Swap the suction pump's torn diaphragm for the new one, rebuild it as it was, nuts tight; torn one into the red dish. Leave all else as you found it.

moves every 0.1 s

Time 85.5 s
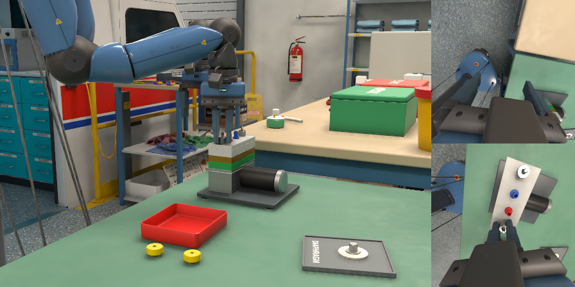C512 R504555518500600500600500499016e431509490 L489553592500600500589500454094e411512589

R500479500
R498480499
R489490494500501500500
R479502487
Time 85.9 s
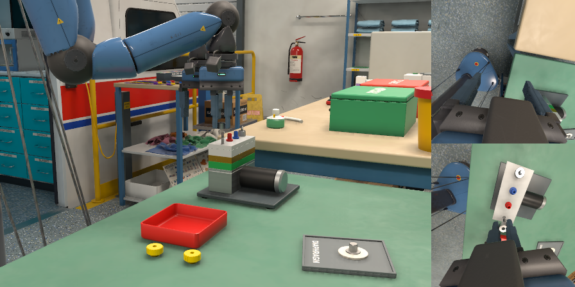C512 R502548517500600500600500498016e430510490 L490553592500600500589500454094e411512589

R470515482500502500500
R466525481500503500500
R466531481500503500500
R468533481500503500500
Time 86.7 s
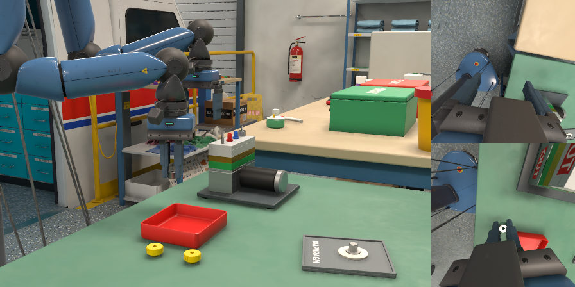C512 R476574502500600500600500491016e400513479 L489553592500600500589500454094e411512589

R486536492
R493528496
R497518498500501500500
R499508499500501500517
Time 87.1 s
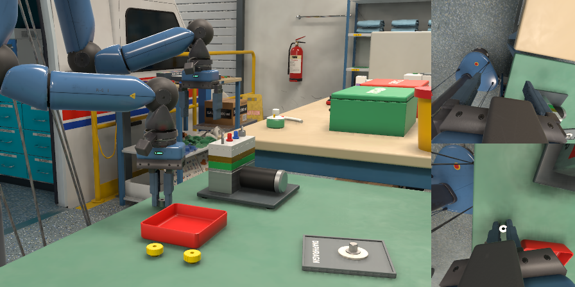C512 R472587500500600500599500490016e397513478 L489553592500600500589500454094e411512589

R500502500
hold
R500500500
hold
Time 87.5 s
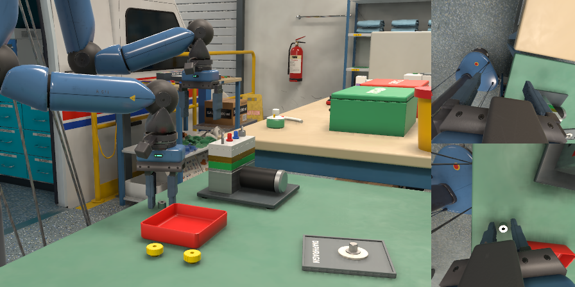C512 R472588500500600500599500490033e397513478 L489553592500600500589500454094e411512589

hold
R500489501
R501477501
R503466503
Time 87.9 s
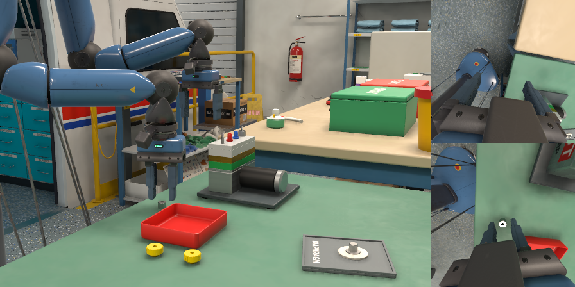C512 R472581500500600500599500490033e396513478 L489553592500600500589500454094e411512589

R506458506
R510455510500501500500
R514457514500502500500
R520460518500502500500
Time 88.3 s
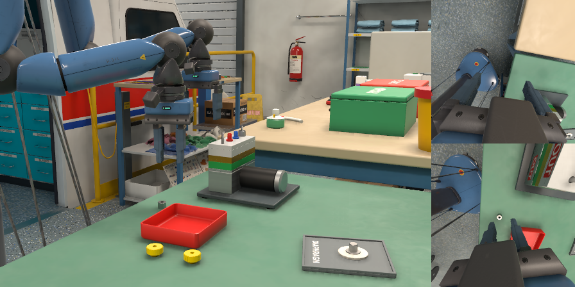C512 R477562505501600500599499488033e401513479 L489553592500600500589500454094e411512589

R524464522500502501500
R527469525500503501500
R529474528501504500500
R532478530501504499500
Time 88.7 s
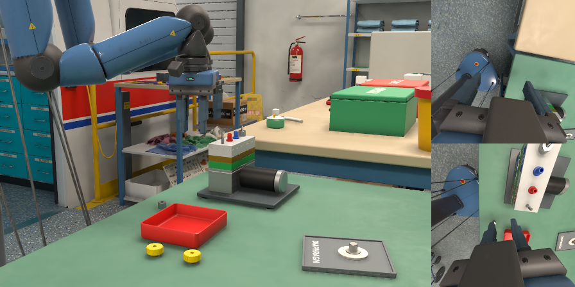C512 R490549517500600500599500483033e417513485 L489553592500600500589500454094e411512589

R533482531501503498500
R534486532500503500500
R534490532500504501500
R535495533500504501500
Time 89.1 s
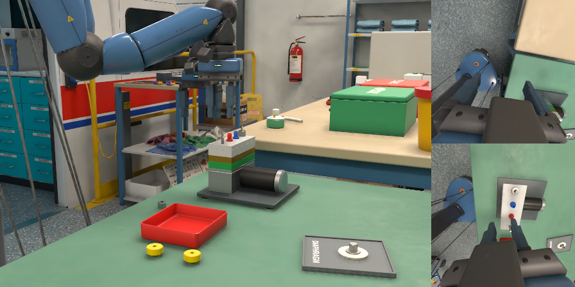C512 R505543531500600500597500477033e434508495 L489553592500600500589500454094e411512589

R534499532500504500500
R528504527
R520508519500502500500
R511508510
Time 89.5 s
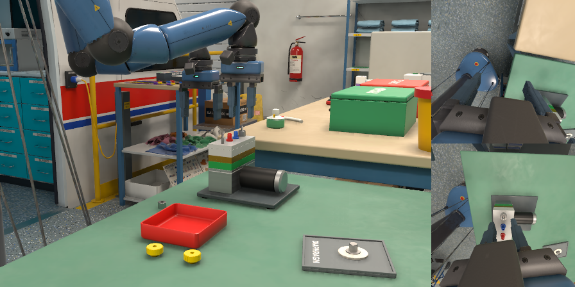C512 R516545542499600499596501474033e447501503 L490553592500600500589500454094e411512589

R503506503
R499503500501500499500
R499501499
hold
